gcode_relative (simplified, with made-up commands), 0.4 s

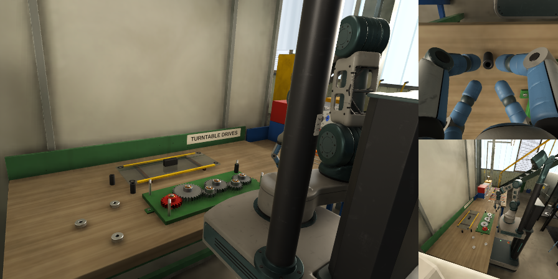R 256 -269 74, 0 0 -100, 71 71 0, 35, tips 0 -27 158, 27 0 157, 0 27 157, -27 0 157. Base. Camera -290 505 443, 77 -56 -30, -57 -82 6

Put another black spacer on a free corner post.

G91 G1 X-0.3 Y0.6 Z-15.3 A0.0 B-0.3 C0.0 S26.2
M100 (thumb) 0.0 4.7 0.1
M100 (index) -3.5 0.0 1.0
M100 (middle) 0.0 -4.4 0.9
M100 (ring) 4.4 0.0 0.9
